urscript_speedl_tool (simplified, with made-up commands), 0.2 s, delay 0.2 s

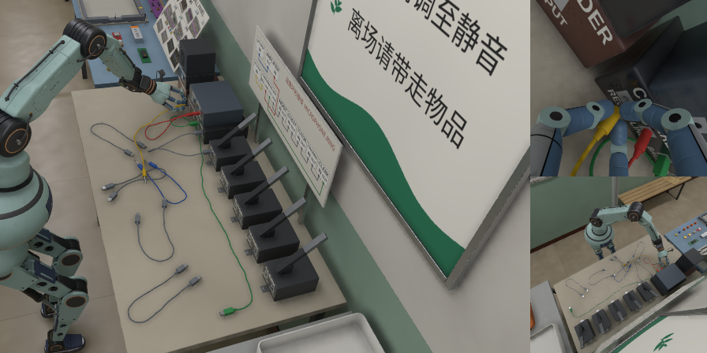R -170 1311 1767, 75 60 29, 59 -39 -71, 10, tips 0 -14 146, 8 5 144, -14 8 146. Base. Camera 1358, 9 69 72, 99 -13 0

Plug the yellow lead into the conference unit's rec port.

speedl(in_tool([0.000, 0.000, 0.000, 0.00, 0.00, 0.00]), a=5)
rq_move(231)
set_thumb([0.000, -0.018, 0.003])
set_index([0.009, 0.008, 0.000])
set_middle([-0.018, 0.016, 0.003])
set_base([0.000, 0.000, 0.00])
